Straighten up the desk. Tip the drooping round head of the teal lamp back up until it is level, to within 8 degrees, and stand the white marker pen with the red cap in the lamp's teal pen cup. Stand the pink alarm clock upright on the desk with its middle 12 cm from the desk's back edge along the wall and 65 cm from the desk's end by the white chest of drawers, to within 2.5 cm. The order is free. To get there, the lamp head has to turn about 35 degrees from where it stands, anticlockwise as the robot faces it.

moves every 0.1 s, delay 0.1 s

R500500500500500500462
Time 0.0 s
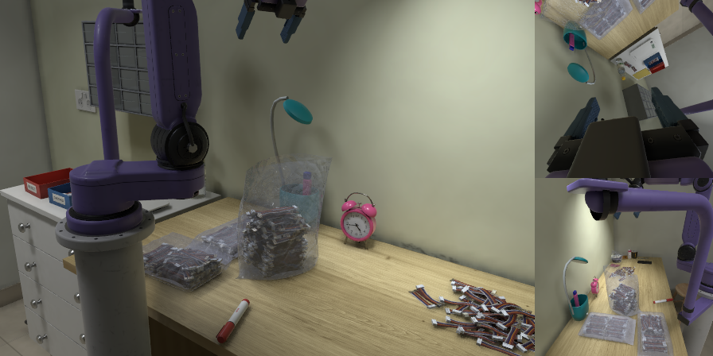C518 R498509522465574558410491458094e462477452

R500501501500499499500
R500502502501498496500
R501505504501496492500
R501507506502494488500
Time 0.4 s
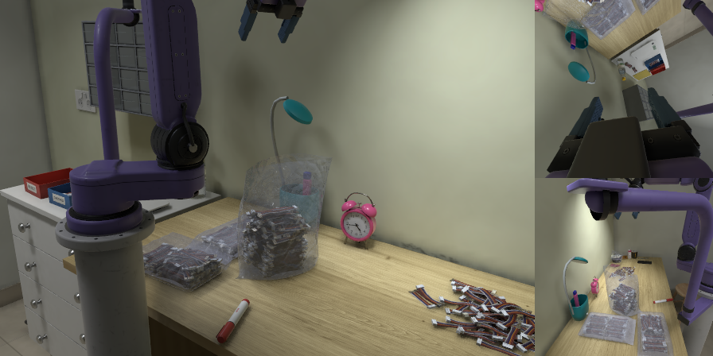C518 R498510522467575558410495456067e462477452

R501509508502492485500
R501509509502491483500
R501510509502491483500
R501510509501491483500
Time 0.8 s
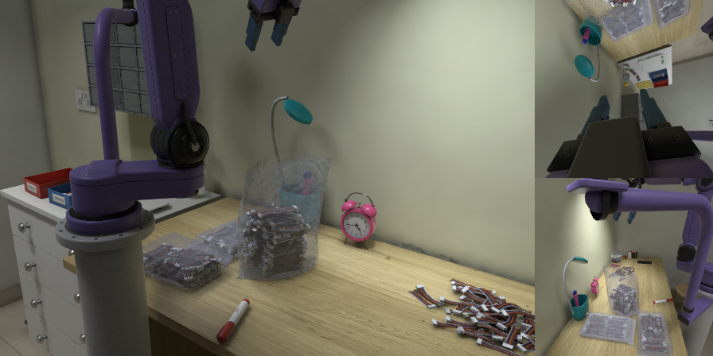C518 R499514526478580557418517445056e460477451

R501509508501491484500
R501509508501490484500
R501510509500490483500
R502509509499490483500
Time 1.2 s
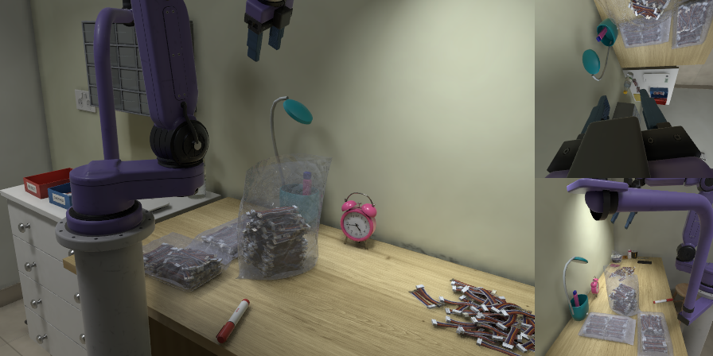C518 R499518530491583555434536435056e458477450

R502509508499490484500
R501509508499491484500
R501509509498491484500
R501509509497490484500
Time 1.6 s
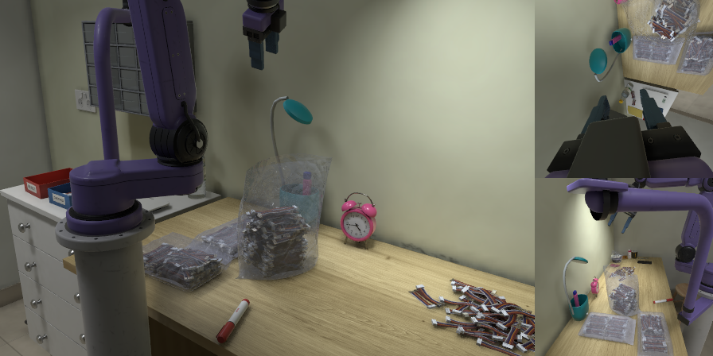C518 R500522534504584553455549425056e456478450

R501509509497490484500
R501509508497490484500
R501509508497490484500
R501509509496490484500
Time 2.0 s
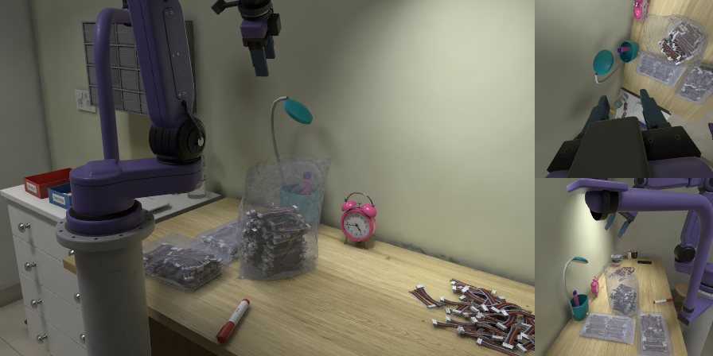C518 R500526537517584551480554418056e456478451

R502508508495490484500
R502508508495490485500
R501509509495491485500
R501509509494491485500
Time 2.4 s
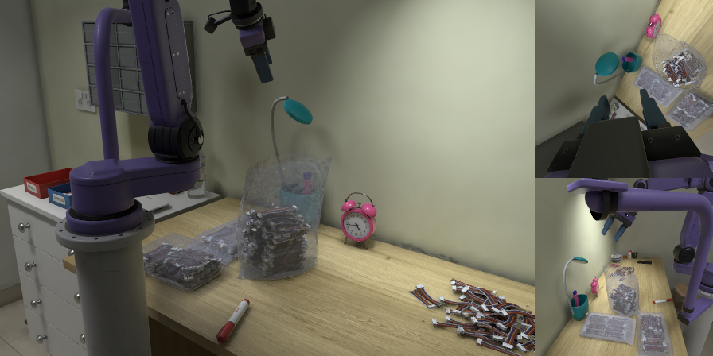C518 R501530541529582548506549413056e456478453

R501508508494491485500
R501508508494491484500
R501508508493491484500
R501508508492491485500
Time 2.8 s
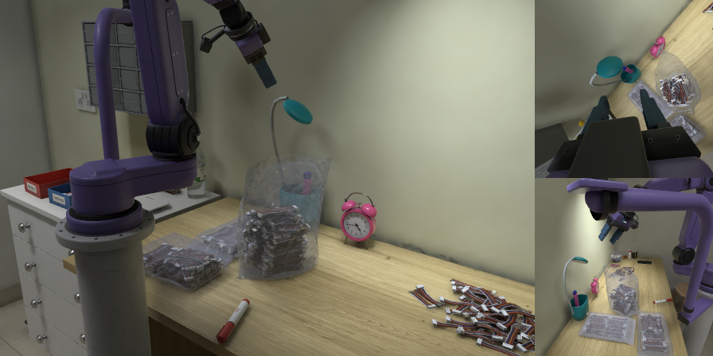C518 R501533545542578546529536411056e455478456

R501508508492491485500
R501508509492491485500
R501508509491492486500
R501508508491492486500
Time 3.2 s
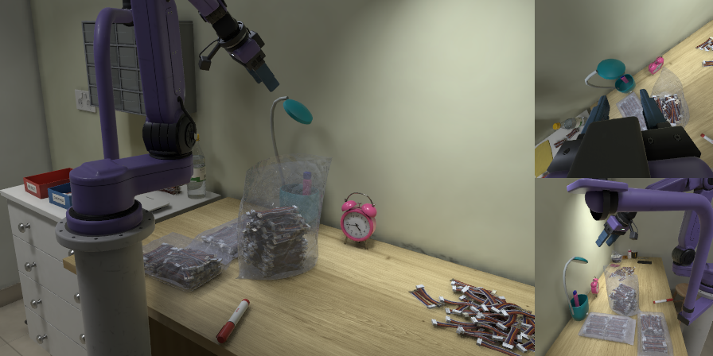C518 R502537549553573543547516413056e454477461

R501508508490492485500
R501508508490492485500
R501507508490493486500
R501507509490493486500
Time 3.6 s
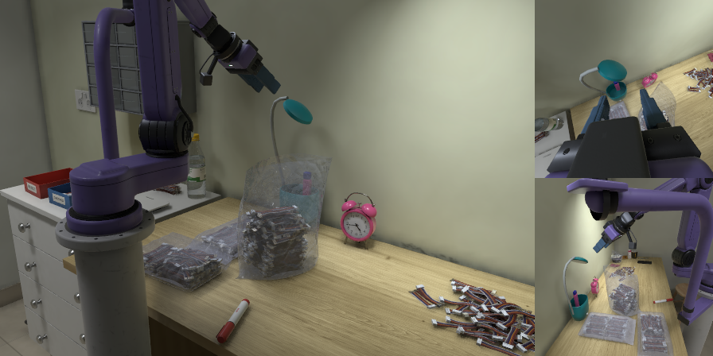C518 R502541552564566539558492419056e454477468

R501508509489493486500
R501508508489493486500
R501507508489494486500
R500507509488494486500
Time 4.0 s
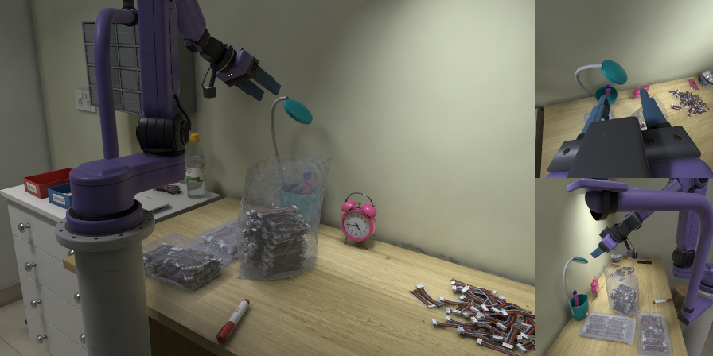C518 R503544556573558536562466429056e453477477

R500507508488494486500
R500507508488495487500
R501508509487496487500
R501508509487496487500
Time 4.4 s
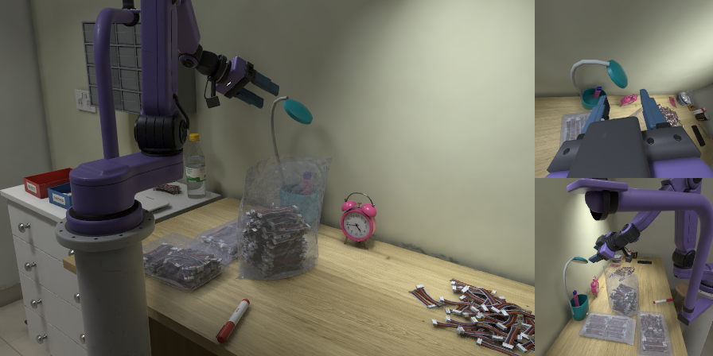C518 R503547560582548532557441443056e453478487

R500507508487496487500
R500506508487496488500
R500505506490497490500
R500504504493498493500
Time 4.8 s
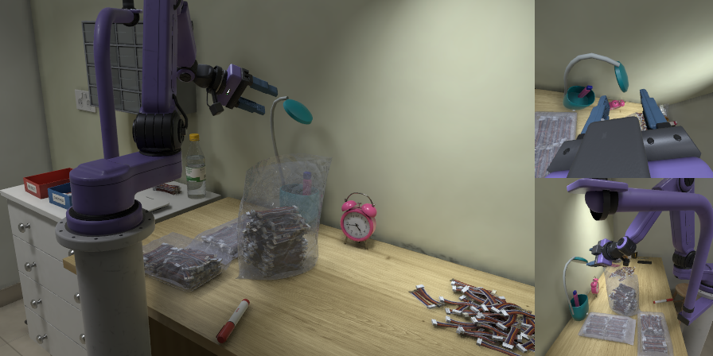C518 R503550564588538529547421460056e451481498

hold
R500501501499500499500
R500500500
hold
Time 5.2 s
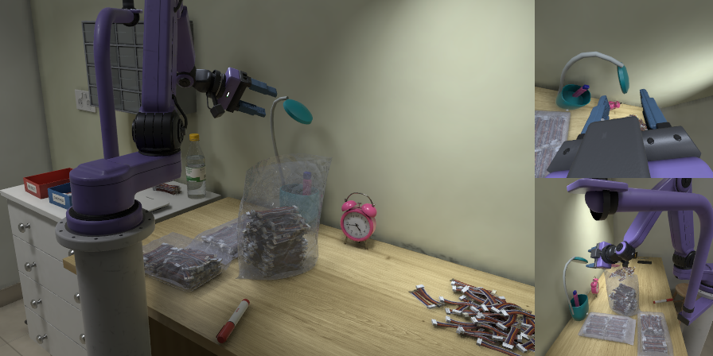C518 R503551565589534528543417464056e451482502

hold
R505502501
R511504504
R523507508
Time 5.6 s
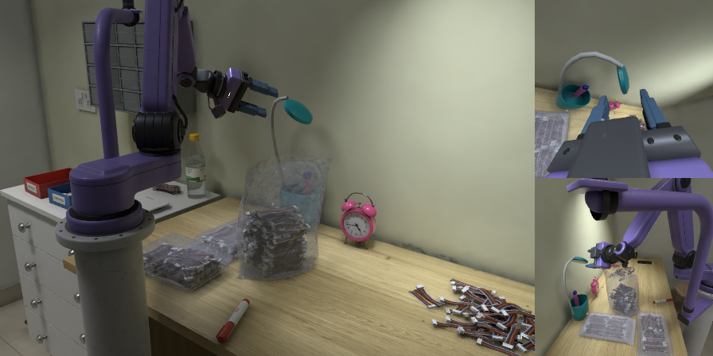C518 R505551565589535528543417464056e451482502

R535512512
R539514512
R535513511500500500500
R528510509
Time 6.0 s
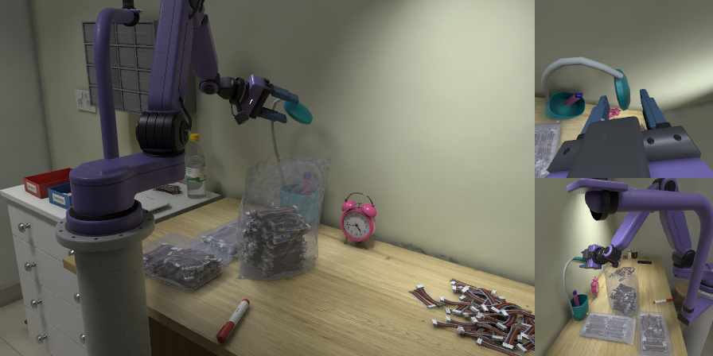C518 R519557570590535528543417464056e458486508

R520508507
R512505504
hold
hold
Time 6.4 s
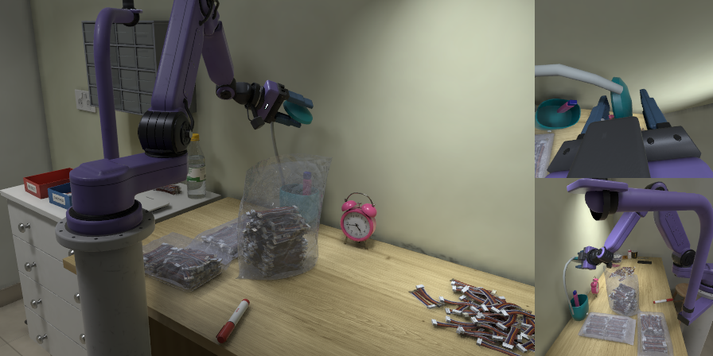C518 R527560572590535528543417464056e464490512

R499500500499500500460
R499500500499500500460
R500500500500500500460
R500500500500500500460
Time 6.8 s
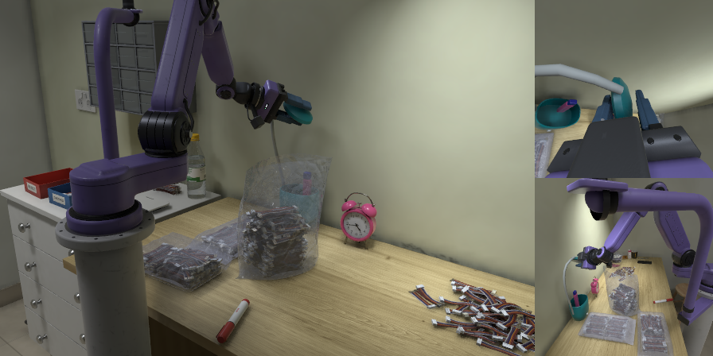C518 R527559572590535528543417465027e464490512

R500500500500500500490
R500501500500500500490
R500501499499500499490
R500500499497500498500
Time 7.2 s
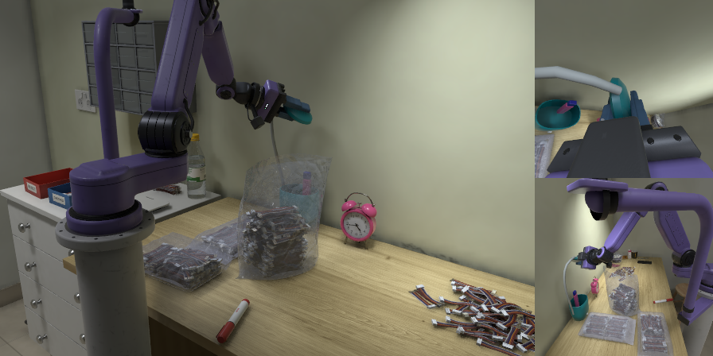C518 R527559572590534528543417463024e464490512

R501498499495500495500
R503496498492500492500
R503494497489500489500
R503492497488500487500
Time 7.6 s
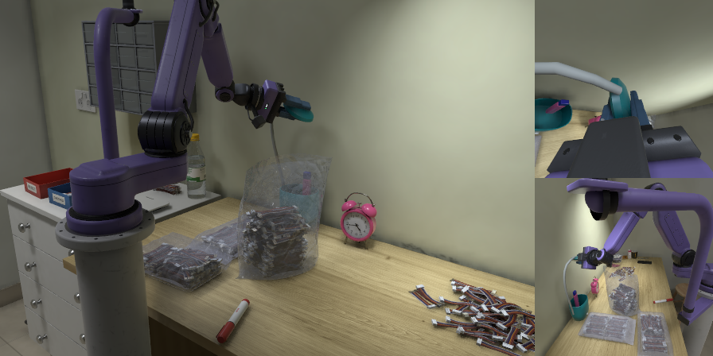C518 R528558572593528526535411470024e464491514

R503492497487500487500
R503492497487500487500
R502491498487500487500
R501492498487500487500
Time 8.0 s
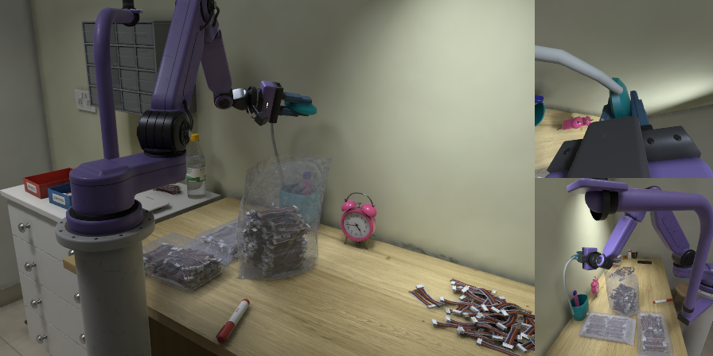C518 R529553571597512522516402486024e464493517

R501492499488500488500
R501495499491500491500
R500497499494500494500
R500499500496500497500
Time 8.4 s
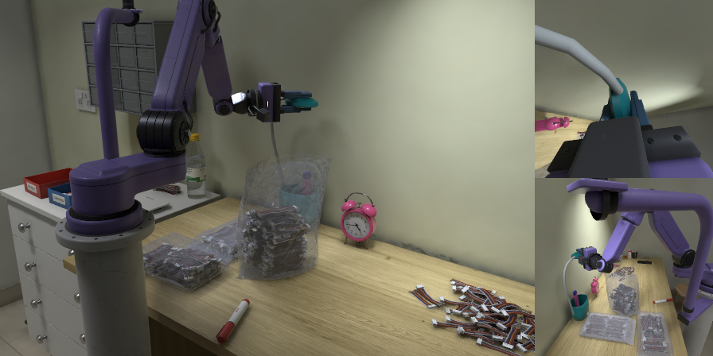C518 R529550570598500521500400498024e464495520

hold
hold
R500502499499500501526
hold
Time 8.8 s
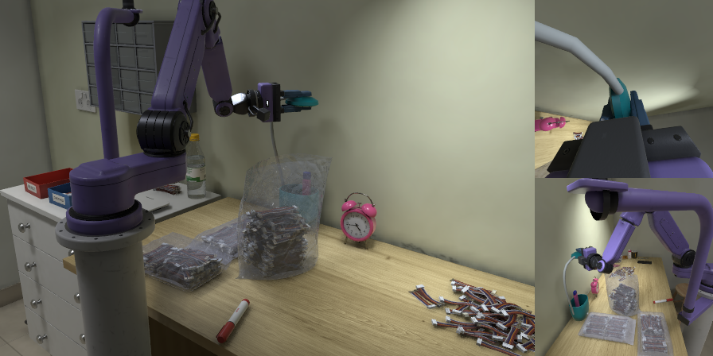C518 R529550570598498521498400500024e464496520

hold
R500501500
hold
hold
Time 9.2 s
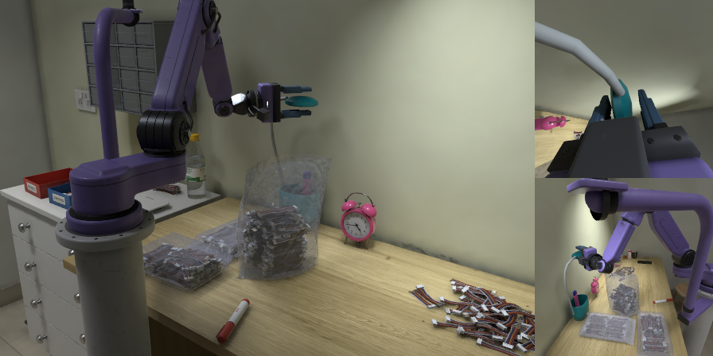C518 R529550570598499521499400501050e464496520

hold
R496500499
R489500498
R480500496
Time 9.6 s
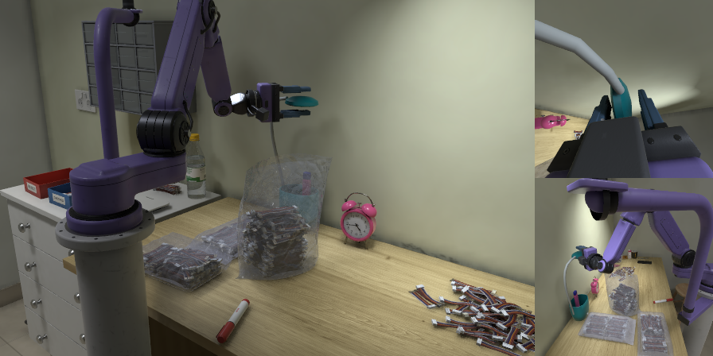C518 R528550570598499521499400501050e464495520

R471500494
R472500491497500502500
R478501488493501507500
R489499483490501510500
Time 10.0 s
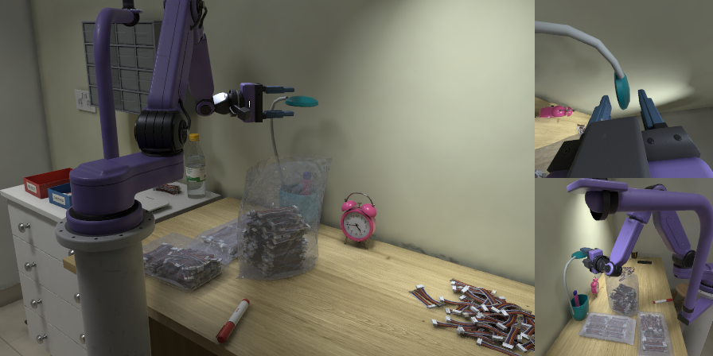C518 R517550567598502521502400504050e457493519

R499497477489500512500
R509497474488500513500
R517499476487499513500
R523501480487499513500
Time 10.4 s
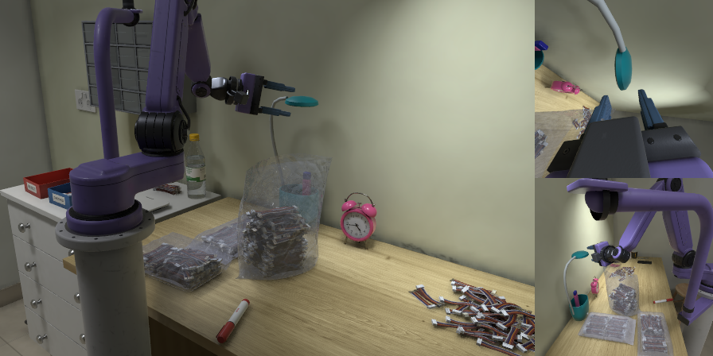C518 R517549557595524519520404522050e456484506

R527504484488498514500
R529507487488498514500
R530509489488497513500
R531512491488496513500
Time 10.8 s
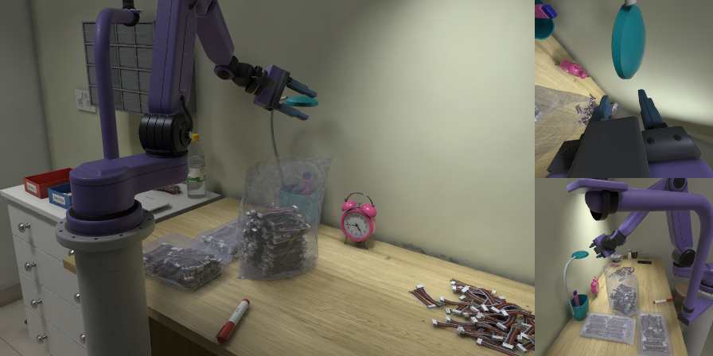C518 R529552550587547515538416539050e462481494

R531515492488496513500
R530516494489496513500
R530516495489495514500
R529517495489495514500
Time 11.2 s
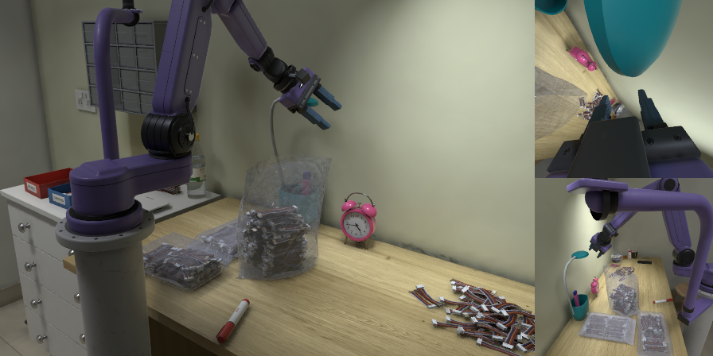C518 R543558547575566510551434555050e470482493

R528519496489494513500
R526521498489494514500
R524523498489494514500
R521525499490493514500
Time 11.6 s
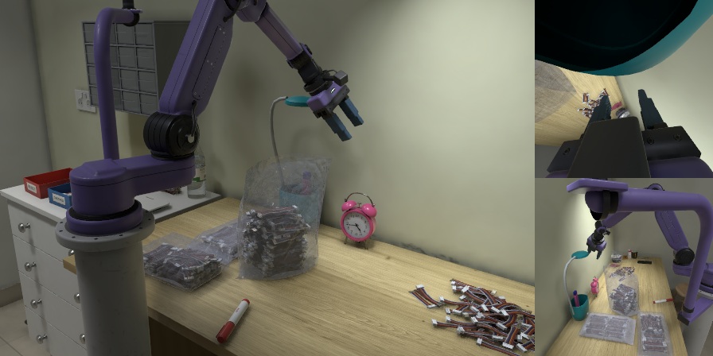C518 R555567545558581503558456568050e482488497

R518527500490493514500
R512530501490493514500
R505533502491493514500
R498535504492494514500
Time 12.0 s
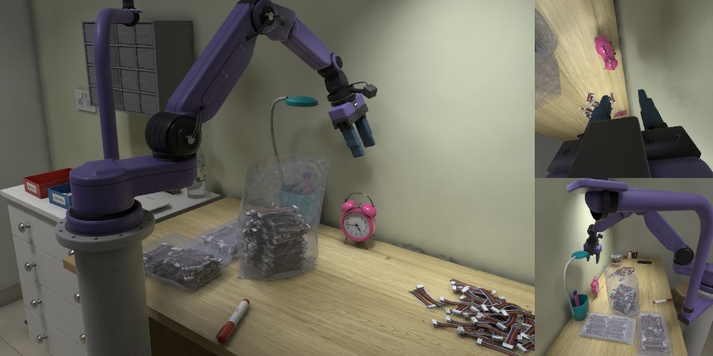C518 R562579546539592495557479579050e495499503

R492536506493495514500
R489530506494495511500
R490520504496497507500
R494510502498499504500
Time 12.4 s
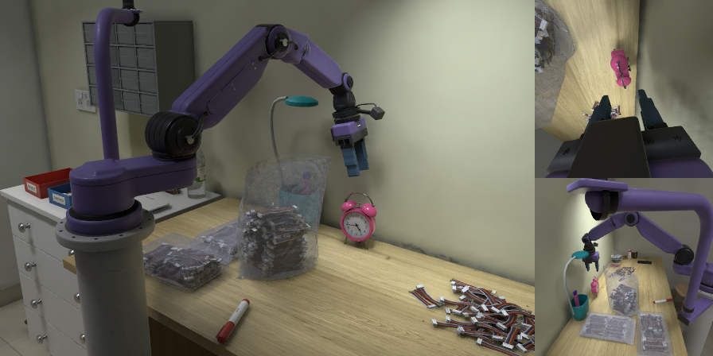C518 R559593548522597488553498585050e502511510

R498504501
hold
hold
R500499500500500500482
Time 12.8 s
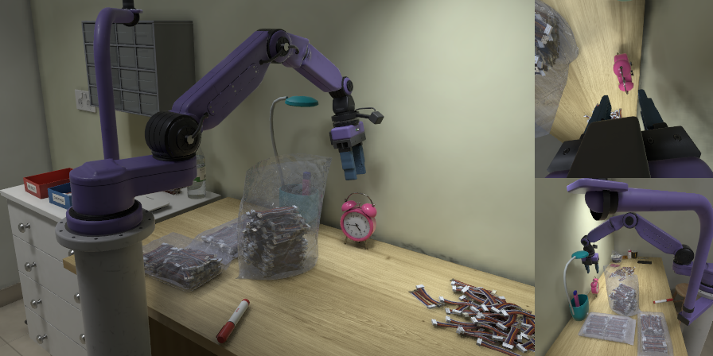C518 R558595548520597487553500585050e503513511

R503497497501500500500
R507496495
R509502495501499500500
R507511497
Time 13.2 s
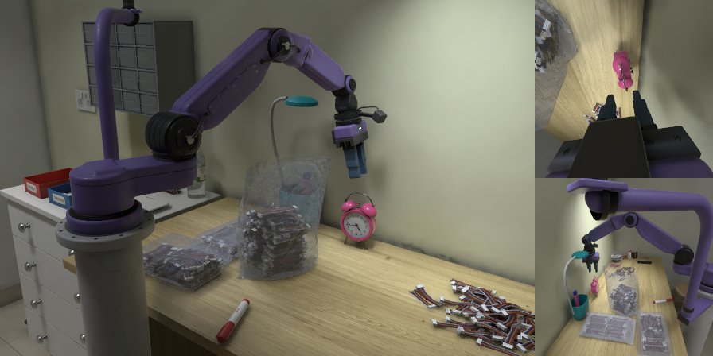C518 R560594547520597488553499585032e503513510

R503519500500498499500
R498525504499498499500
R499526503499499500500
R502523500
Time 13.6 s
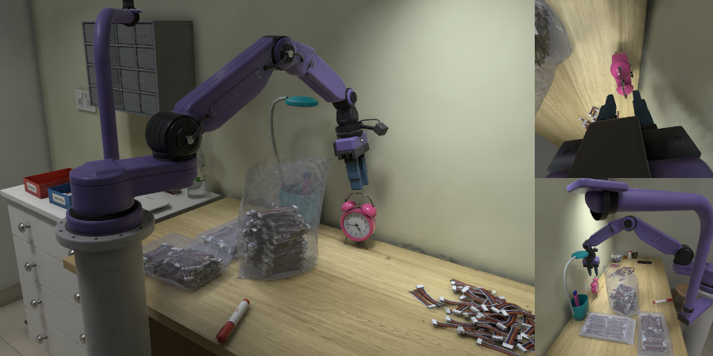C518 R560603547521597488551500586032e505516511

R504518497
R503513498
R502507499
hold
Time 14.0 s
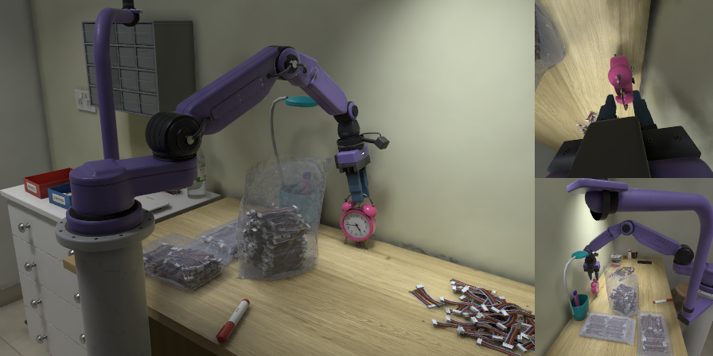C518 R562611546521597488551500586032e507522513

hold
R500500500500500500468
hold
hold
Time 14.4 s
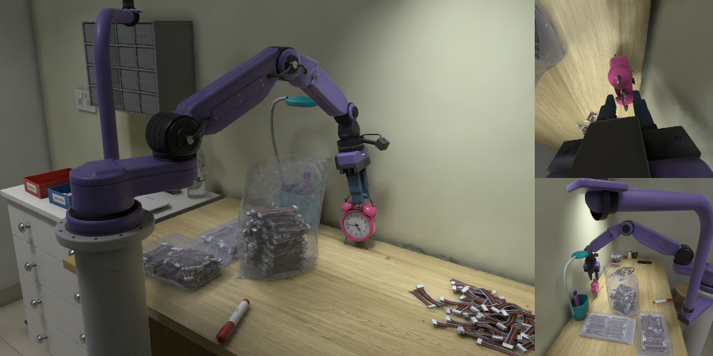C518 R562611546521597488551500586032e508522513

hold
hold
hold
hold
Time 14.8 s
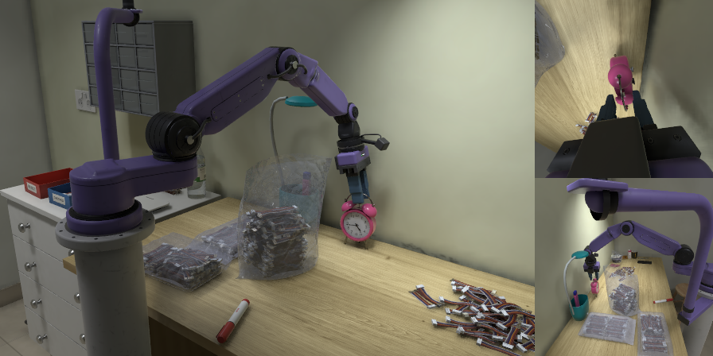C518 R562611546521597488551500586031e508522513

hold
R500499500
R500495500
R500491500
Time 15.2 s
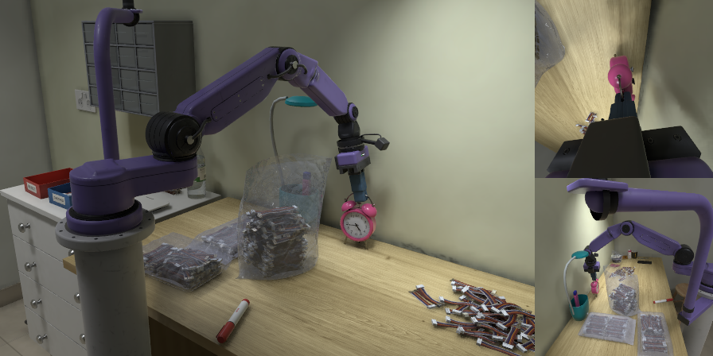C518 R562611546521597488551500586003e508522513

R500490500
R500490500
R500493500
R500497500
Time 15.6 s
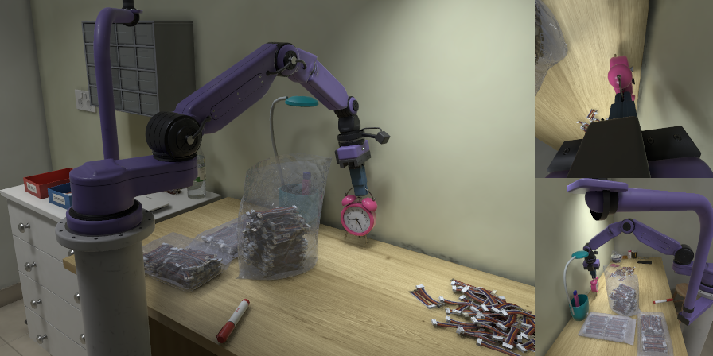C518 R562606546521597488551500586003e507520512

hold
hold
R504499497
R509499493
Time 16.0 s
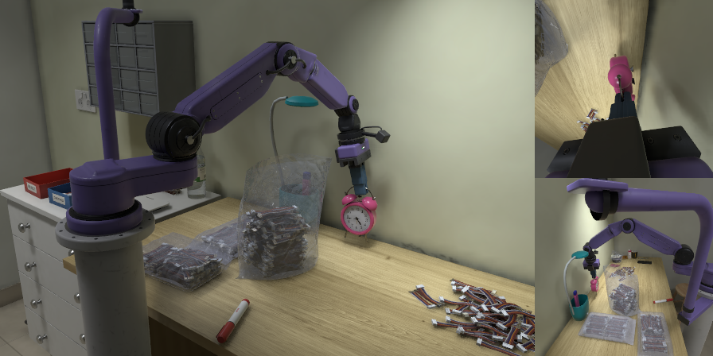C518 R562606546521597488551500586003e507519512

R516498484
R521496477
R523497467
R520499461
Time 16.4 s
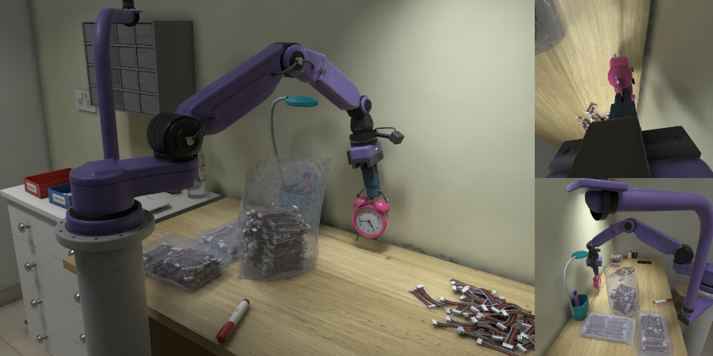C518 R569605538521597488551500586003e510520508

R515502457500499500500
R509505460
R505507469499499500500
R503508480
